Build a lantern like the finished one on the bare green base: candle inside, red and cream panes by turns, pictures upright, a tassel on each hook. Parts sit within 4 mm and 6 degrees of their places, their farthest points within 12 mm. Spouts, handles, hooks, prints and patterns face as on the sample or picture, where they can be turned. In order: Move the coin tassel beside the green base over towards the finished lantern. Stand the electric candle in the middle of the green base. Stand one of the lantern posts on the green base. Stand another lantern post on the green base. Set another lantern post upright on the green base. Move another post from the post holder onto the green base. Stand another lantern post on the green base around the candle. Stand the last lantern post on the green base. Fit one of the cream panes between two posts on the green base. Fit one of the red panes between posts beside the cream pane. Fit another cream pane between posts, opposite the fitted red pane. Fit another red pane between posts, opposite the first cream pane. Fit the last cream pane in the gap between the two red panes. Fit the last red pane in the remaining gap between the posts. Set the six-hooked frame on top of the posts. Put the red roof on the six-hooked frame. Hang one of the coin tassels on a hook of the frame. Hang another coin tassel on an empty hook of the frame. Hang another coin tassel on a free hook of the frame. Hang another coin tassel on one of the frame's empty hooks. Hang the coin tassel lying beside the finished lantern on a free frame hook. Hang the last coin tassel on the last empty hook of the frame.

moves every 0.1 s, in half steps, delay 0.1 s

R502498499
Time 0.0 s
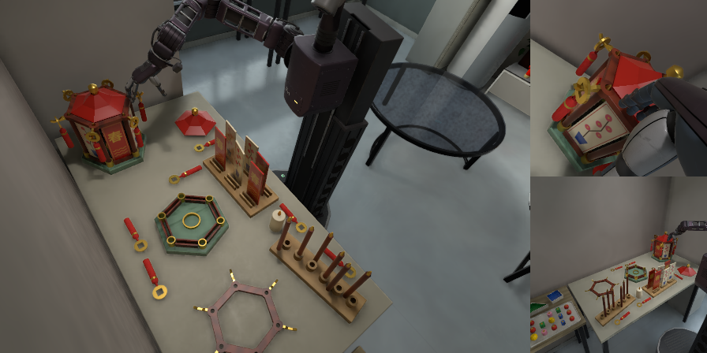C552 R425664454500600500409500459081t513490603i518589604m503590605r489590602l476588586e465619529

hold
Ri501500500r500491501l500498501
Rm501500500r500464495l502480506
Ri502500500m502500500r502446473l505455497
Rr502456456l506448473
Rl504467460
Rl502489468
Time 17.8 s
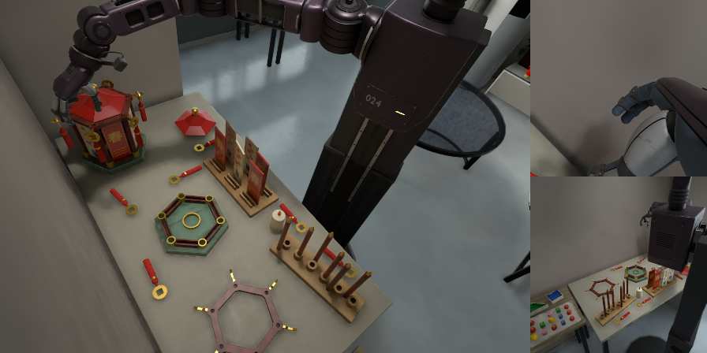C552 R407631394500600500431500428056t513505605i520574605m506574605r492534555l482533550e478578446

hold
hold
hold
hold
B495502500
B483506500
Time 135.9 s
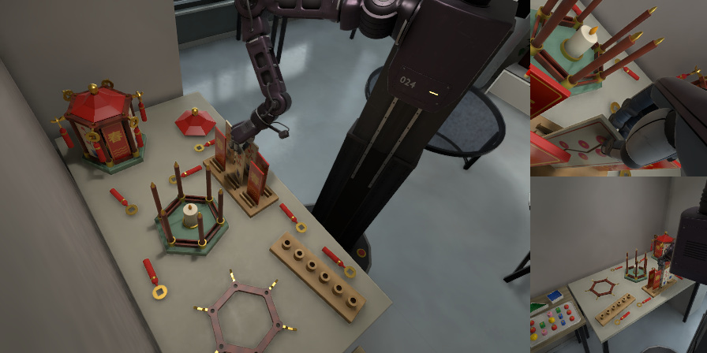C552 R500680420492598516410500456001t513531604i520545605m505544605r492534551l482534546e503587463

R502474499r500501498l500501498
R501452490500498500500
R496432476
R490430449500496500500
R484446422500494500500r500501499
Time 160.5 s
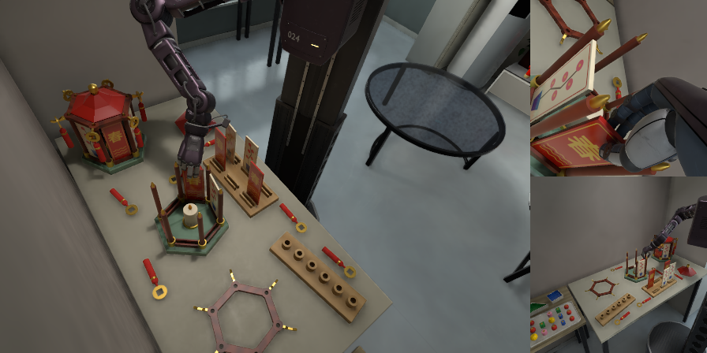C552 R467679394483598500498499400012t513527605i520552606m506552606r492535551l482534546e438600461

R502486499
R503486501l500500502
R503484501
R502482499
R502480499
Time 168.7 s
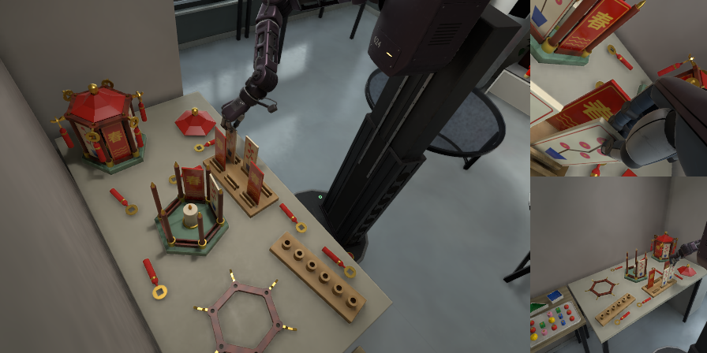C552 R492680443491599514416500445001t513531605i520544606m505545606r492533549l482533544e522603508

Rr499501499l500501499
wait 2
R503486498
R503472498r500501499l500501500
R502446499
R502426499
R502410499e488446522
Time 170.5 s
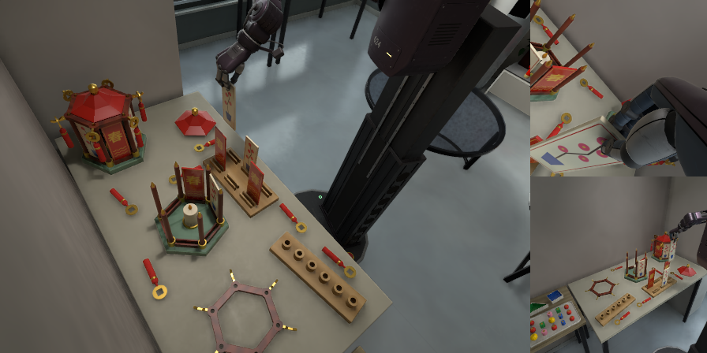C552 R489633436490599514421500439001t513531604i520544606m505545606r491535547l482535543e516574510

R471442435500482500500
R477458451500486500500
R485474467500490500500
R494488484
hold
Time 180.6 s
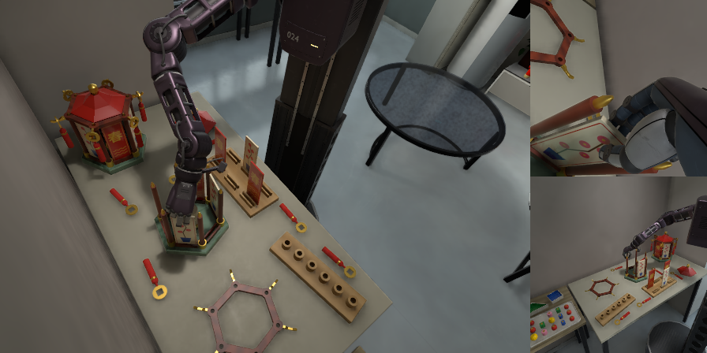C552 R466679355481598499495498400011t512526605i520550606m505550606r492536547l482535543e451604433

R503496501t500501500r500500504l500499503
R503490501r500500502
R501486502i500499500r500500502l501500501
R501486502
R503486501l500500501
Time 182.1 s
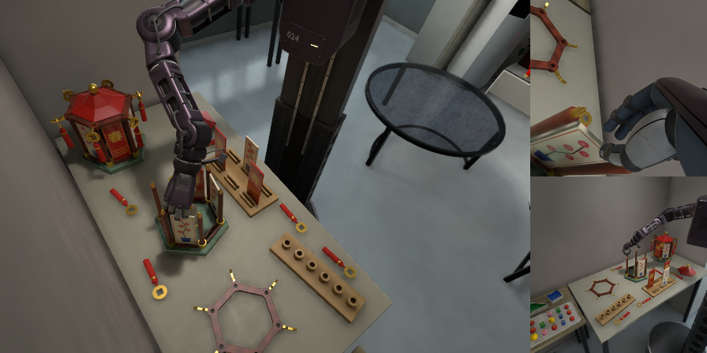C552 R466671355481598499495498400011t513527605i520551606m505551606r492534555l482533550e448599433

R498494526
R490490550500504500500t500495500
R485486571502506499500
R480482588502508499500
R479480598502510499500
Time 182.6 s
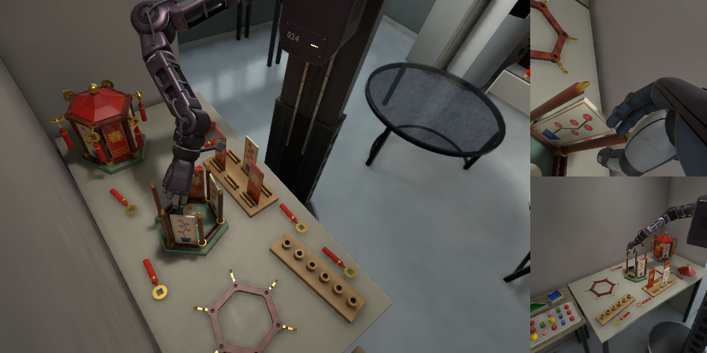C552 R464669366481598500492499400022t512522605i520557606m505556606r492534555l482533550e443598441

R480478603502510499500e462480586
R480478603502510499500e469478586
R479480601502508499500e473478593
R477480602502510499500e479478598
R477480602502510499500e487476598
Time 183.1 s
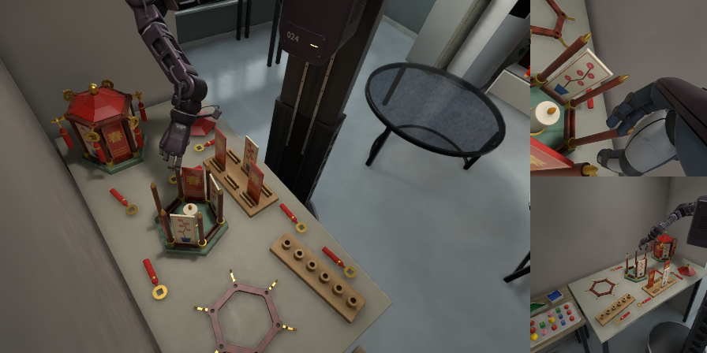C552 R458664391482598502484499401022t512522605i520557606m505556606r492534555l482533550e435594463

R479482601502510499500
R481496590502508499500
R484510573502506499500
R493522543
R498526518
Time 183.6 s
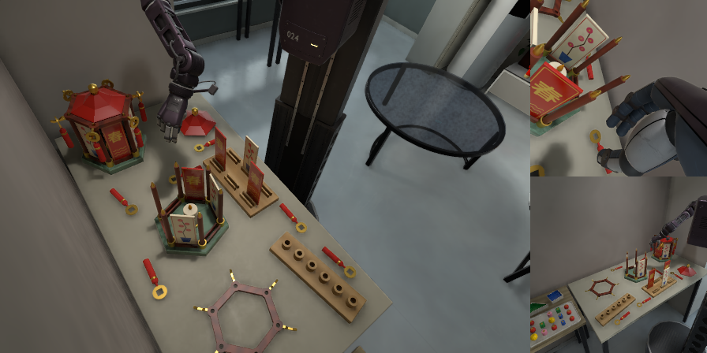C552 R453662414484599504477500403022t512522605i520557606m505556606r492534555l482533550e433589485

R501518502
hold
hold
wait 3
R501500497
hold
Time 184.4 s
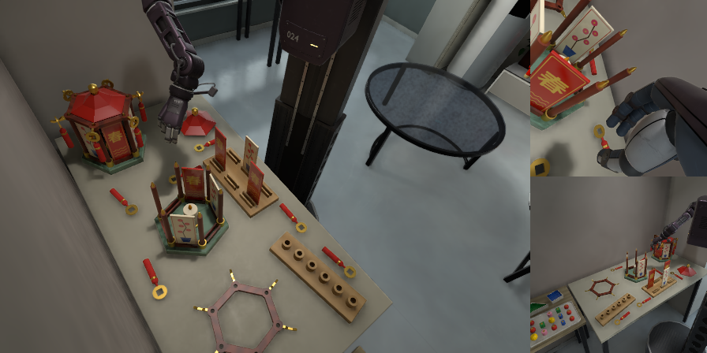C552 R452665415484599504477500403022t512522605i520557606m505556606r492534555l482533550e434590487

R501500497
hold
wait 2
B500502497
B500508489
B500517476
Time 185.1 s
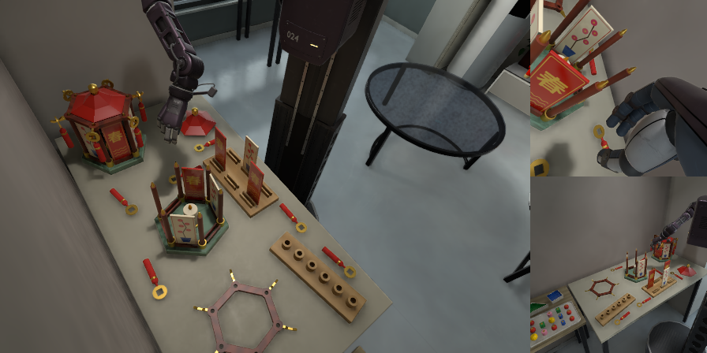C552 R452666415484599504476500403022t512522605i520557606m505556606r492534555l482533550e434590487

B501526463
B502534452
B502541443
B502546435
B503551428
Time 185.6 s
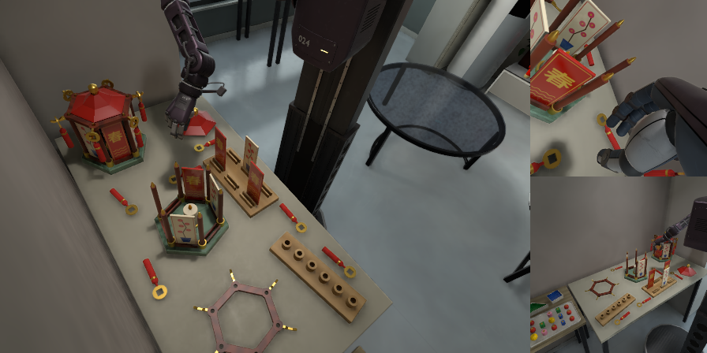C552 R458666420484599506463500407022t512522605i520557606m505556606r492534555l482533550e449590494

B504554422
B504556420
B504555421
B504554423
B504551427
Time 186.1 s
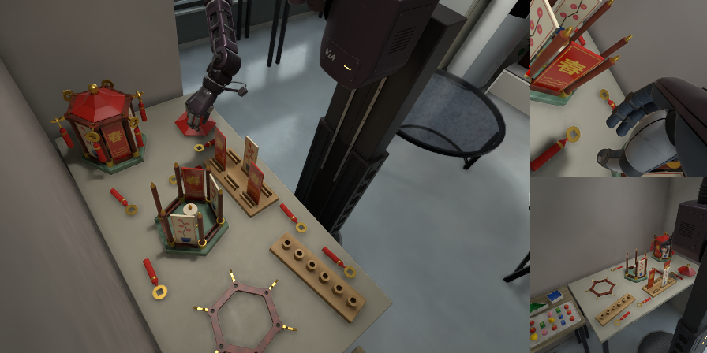C552 R470665430487599511439500421022t512522605i520557606m505556606r492534555l482533550e482590503

B503547433
B502541442
B502534452
B501527462
B500517475
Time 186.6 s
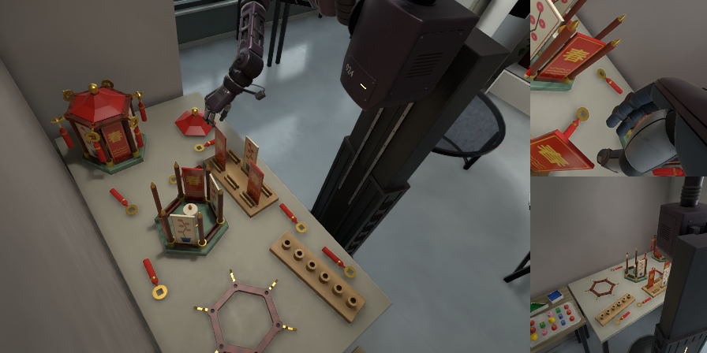C552 R482665435489599513422500437022t512522605i520557606m505556606r492534555l482533550e511590503

B500509487
hold
hold
hold
hold
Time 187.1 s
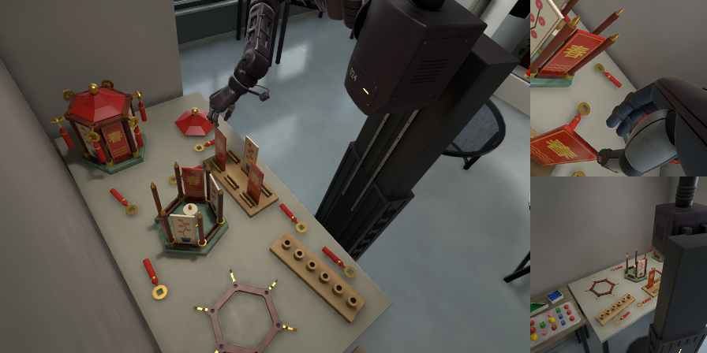C552 R484666436490599514419500441022t512522605i520557606m505556606r492534555l482533550e517590502

hold
hold
hold
hold
R502512496
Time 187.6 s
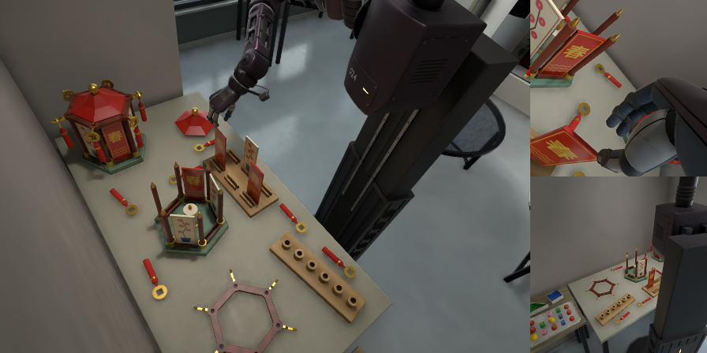C552 R484666435490599514419500441022t512522605i520557606m505556606r492534555l482533550e516590502

R503524493500498500500
R502532492
R501528494
R502518496
hold
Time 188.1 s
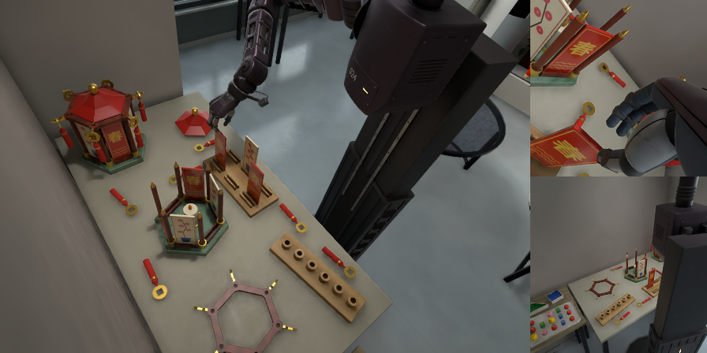C552 R484671435490599514420500440022t512522605i520557606m505556606r492534555l482533550e515593500

hold
R502500499
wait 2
R500506500
R500516500501500502500
R502528499
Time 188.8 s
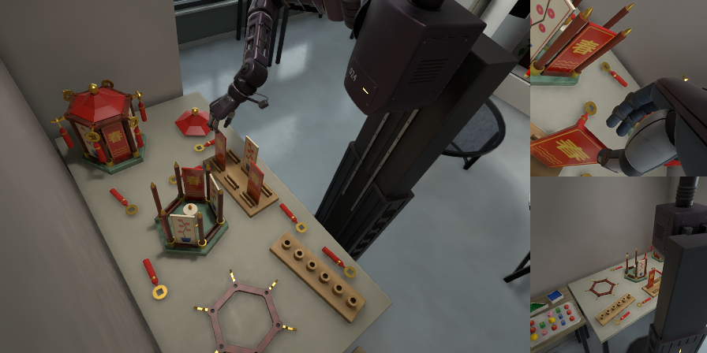C552 R484672435490599514420500440022t512522605i520557606m505556606r492534555l482533550e515594500

R501536497
R501534497500498500500
R501524497t500506500i500494500m500494500
R502512499
R502506499t500506500i500494500m500494500
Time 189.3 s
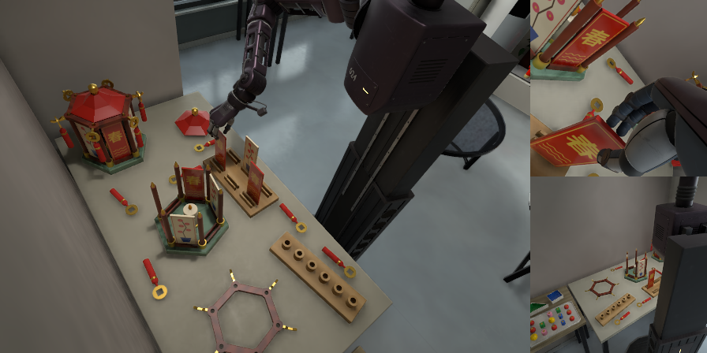C552 R484679435490598514420500440022t512522605i520557606m505556606r492534555l482533550e515598498

Rt500505500i500493500m500494500
Rt500505500i500494500m500494500
Rt500505500i499493500m500494500
Rt500506499i499494499m500494499
Rt500505498i499497498m500498498
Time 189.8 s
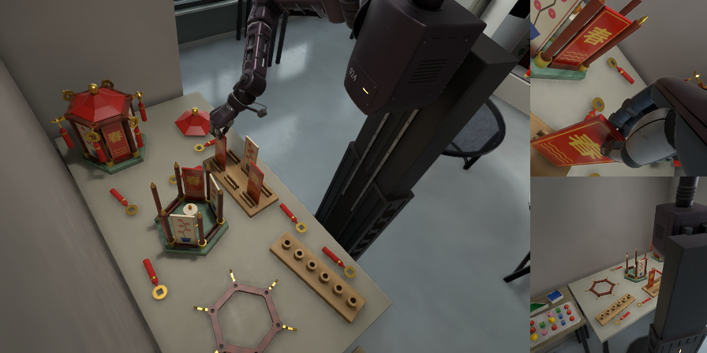C552 R484681435489598514420500440003t512530605i520546606m505546606r492534555l482533550e515598498

Rt501510496i499496497m500497497r500500498l500500498
Rt502513495i499496498m500496497l501500498
Rt502511496i499495498r500500497
Rm499494497l501501498
Rt501510497i498494498r500500498
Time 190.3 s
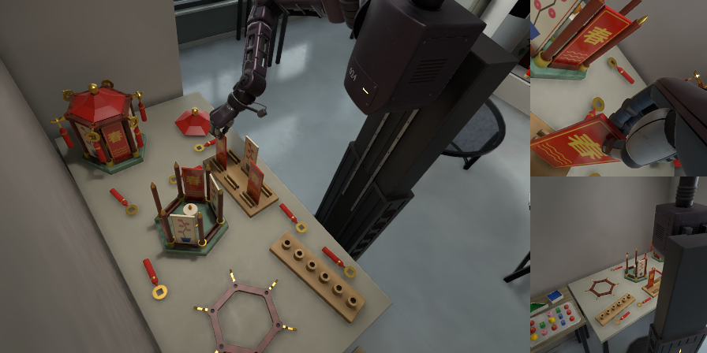C552 R484681435489598514420500440001t513532604i520546606m506546605r492534553l482533548e515598498

hold
Rr500500498l500500498
hold
hold
R501486497m500495498r500500498l500500498
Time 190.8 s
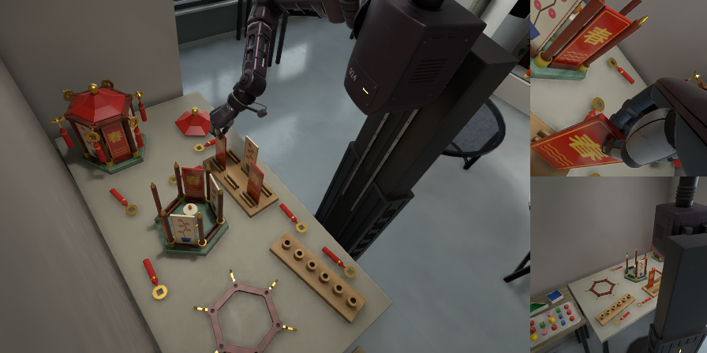C552 R484681435489598514420500440001t513532604i520545606m505545605r492534551l482534546e515598498

R499468498
R488442496
R474426493r500501498l500501499e493456512
R444428489501502502500e483458500
R417446484500504500500e473468485
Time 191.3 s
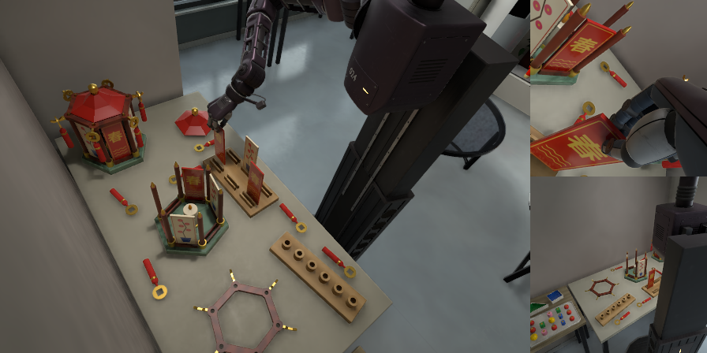C552 R481671434489598514420500440001t513532604i520545606m505545605r492534548l482534544e515593500

R397470475498504501500e460480466
R388488469498504501500t501510496r499501499
R390500458499506503500
R395502445499506503500
R413504424499506503500
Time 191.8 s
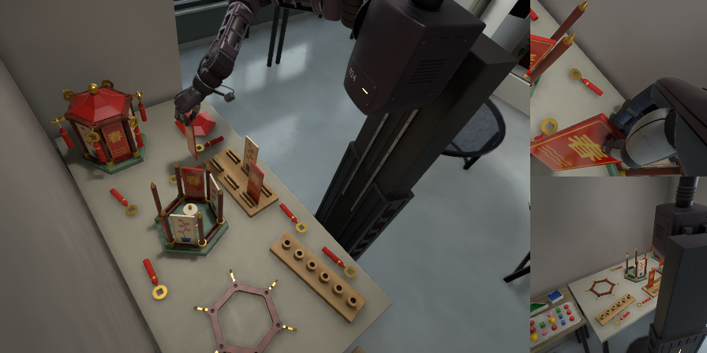C552 R459664430489599513418499442001t513532604i520545606m505545605r492535547l482535543e505589491

R430504407498506501500
R461506391498506501500e461520399
R491506386499506503500e470520402
R518504384499506503500e479524408
R537504383499506503500e487522417
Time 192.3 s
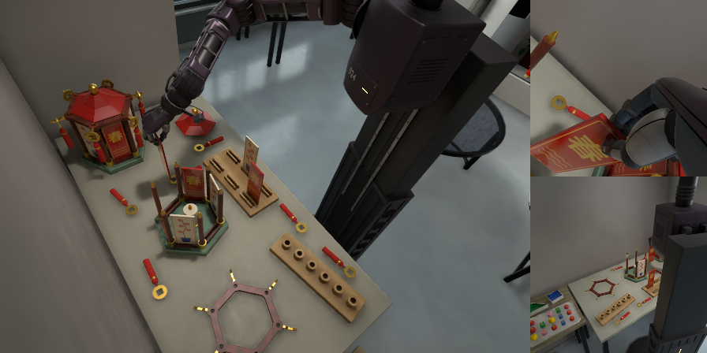C552 R441666406490599513415498447001t512532604i520545606m505545605r491536547l482535543e494593467

R551502389e494522422
R557504394499504503500e499524423
R551506401498504501500e504524423
R537512408e507522418
R511518423498502501500e511518423
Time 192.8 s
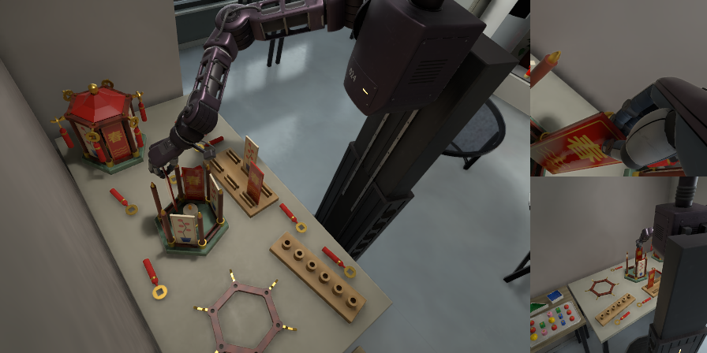C552 R452667379489599513413496450001t512532604i520545606m505545605r491536547l482535543e492599447

R489522440
R476520461
R477516477
R486508490
hold
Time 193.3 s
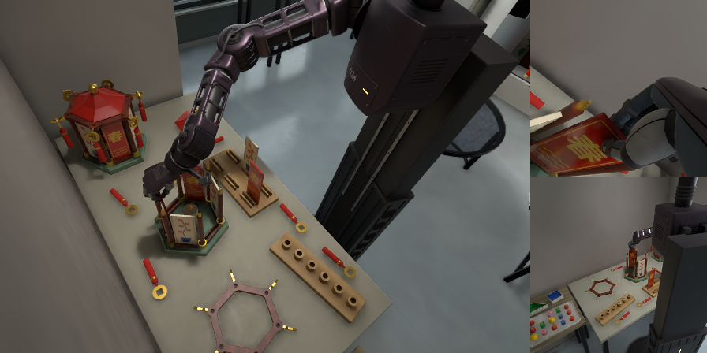C552 R450672366489599512413496451001t512532604i520545606m505545605r491536547l482535543e495603431

hold
hold
hold
hold
R504500499
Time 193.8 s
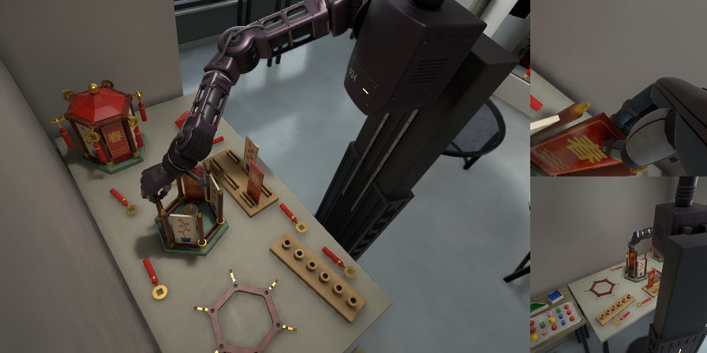C552 R449672365489599512413496451001t512532604i520545606m505545605r491536547l482535543e495603430

hold
Rt500510497i499495498
hold
hold
R502498499
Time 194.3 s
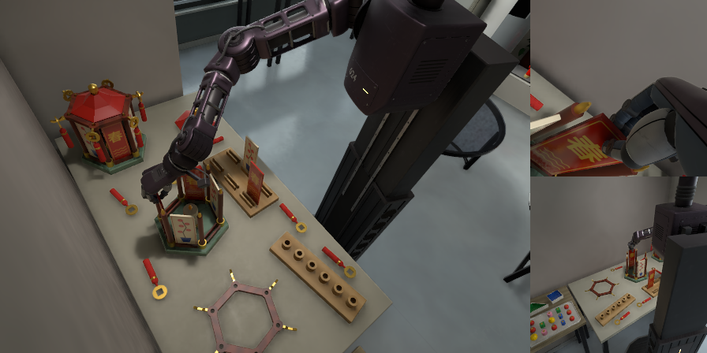C552 R449673365488599512413496451001t512532604i520545606m505545605r491536547l482535543e495603430

R499498498
R495498496503500501500
R495498496
R498498497
R501500497
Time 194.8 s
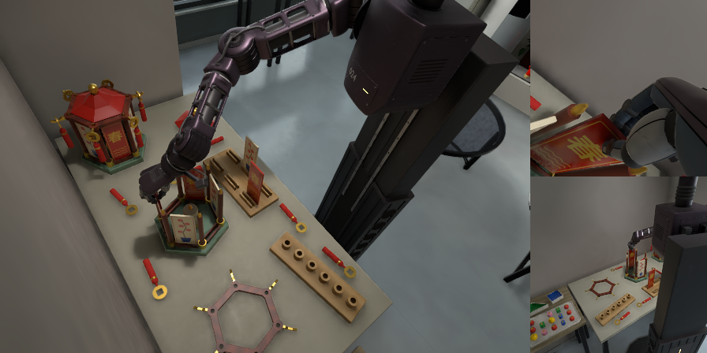C552 R448673365488598513413496451001t512532604i520545606m505545605r491536547l482535543e496603429

R503504498
R503508498
R502510499
R502510499501500502500
R503510501
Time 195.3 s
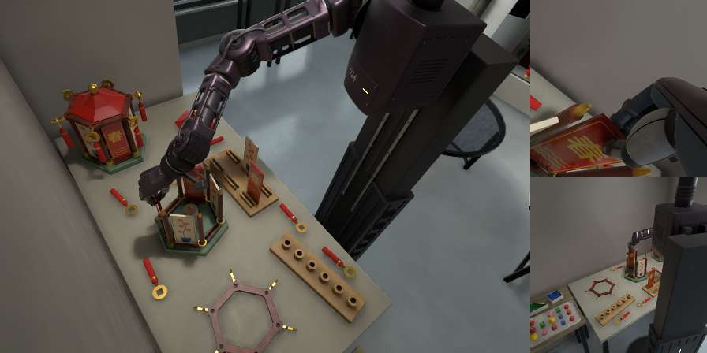C552 R448674365488598513413496451001t512532604i520545606m505545605r491536547l482535543e496604428

R504510499
R504510499
R504510499
R506510501
R508508502
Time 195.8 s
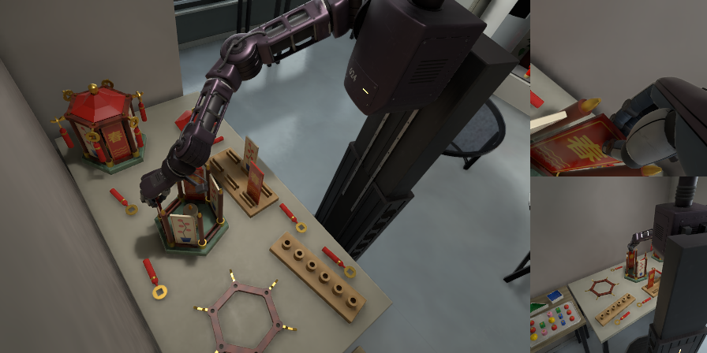C552 R448677365488598514413496451001t512532604i520545606m505545605r491536547l482535543e497606427

R508508502
R506508501
R506506501
hold
hold
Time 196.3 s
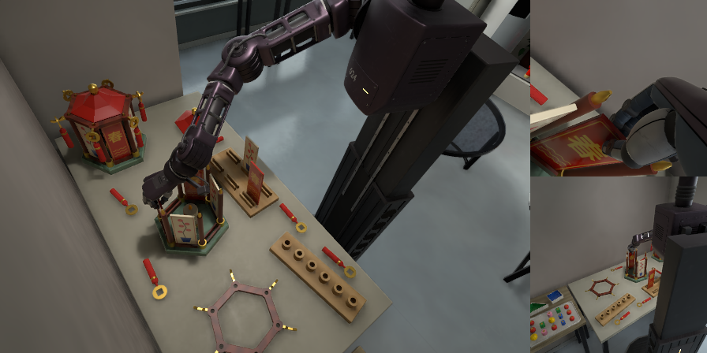C552 R449679365488598514413496451001t512532604i520545606m505545605r491536547l482535543e498607427

hold
Rt501505498i500498499m500497498
Rt500501500i500499500m500499500
Rt500498500i500502500m500502500
Rt500496500i500504500m500504500
Ri500504500m500504500
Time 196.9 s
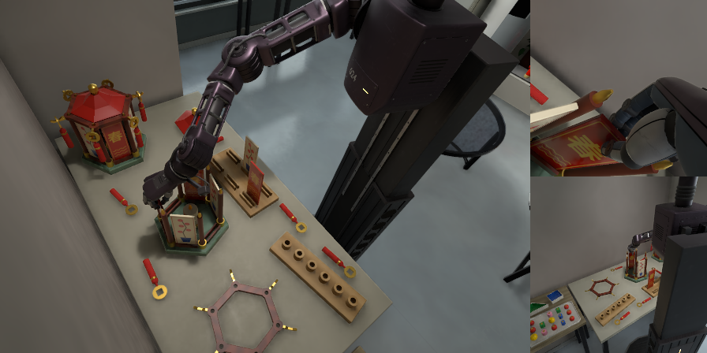C552 R449680366488598514413496451004t512530605i520547606m505547606r491536547l482535543e498607428

Ri500504500m500504500r500500501l500500501
Rr500500503
Rr501497504l500498504
R502498499r500499505l500499503
R502494499r500499502l501498503
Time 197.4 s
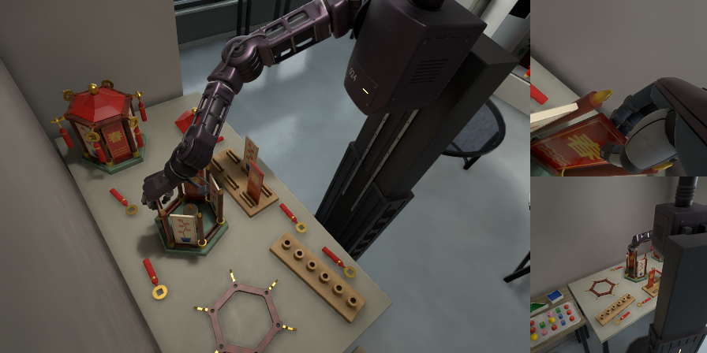C552 R449679366488598514413496451011t512527604i520551606m505551606r492534550l482534546e498607427

R503488498r500500502l501499502
R504484499r500500502l501499502
R503484501
R503486501r500500502l500500501
R502484499r500500502l500500501
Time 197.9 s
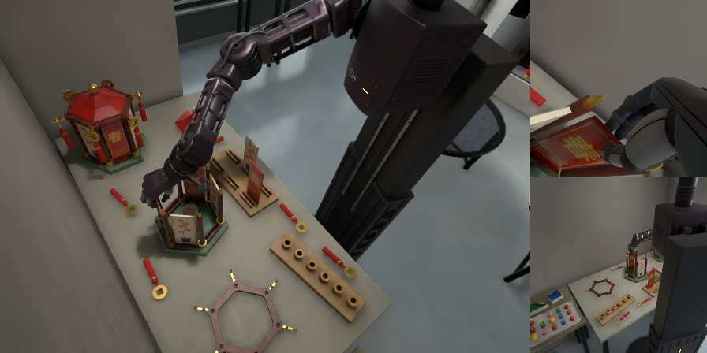C552 R449677365488598514413496451011t512527604i520551606m505551606r492534553l482532549e497606429

R502480499
R502476499l500501501
R503476498
R504480499e491484504
hold
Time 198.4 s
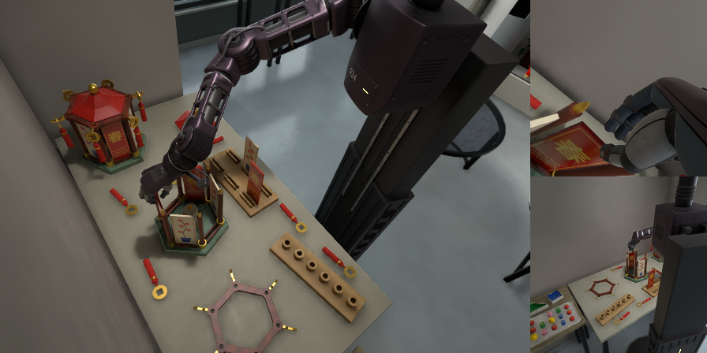C552 R449672365488598514413496451011t512527604i520551606m505551606r492534555l482533550e496603430

R502496499
R502500499
hold
R502498499t500495500i500505500m500505500
R503488501
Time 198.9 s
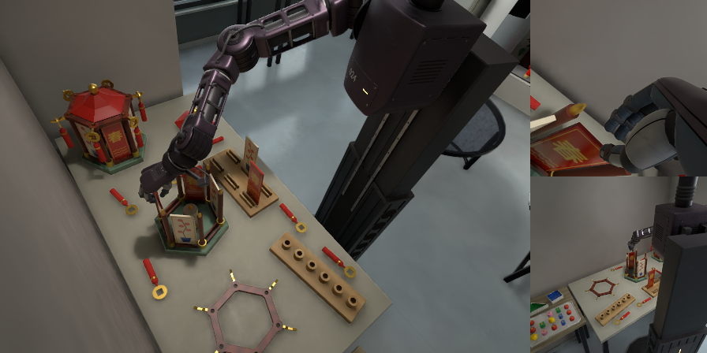C552 R449671365488598514413496451012t512527604i520551606m505551606r492534555l482533550e495602430

R504476499
R503460498i500502500
R502448499
R502452499
R503466501
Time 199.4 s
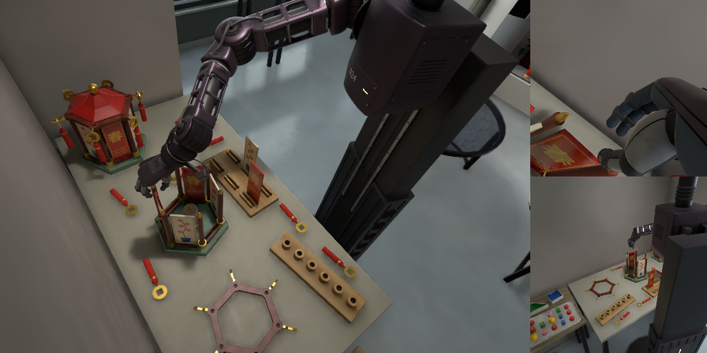C552 R449663366488598514413496451021t512522604i520556606m505556606r492534555l482533550e493599432

R503482498
hold
hold
hold
hold
B494502496
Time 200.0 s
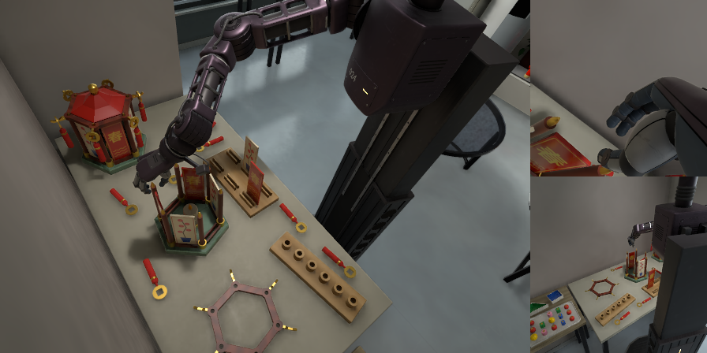C552 R449660365488598514413496451021t512522604i520556606m505556606r492534555l482533550e492596433

B484506488
B471511478
B460515470
B452519464
R507496500 B446522459
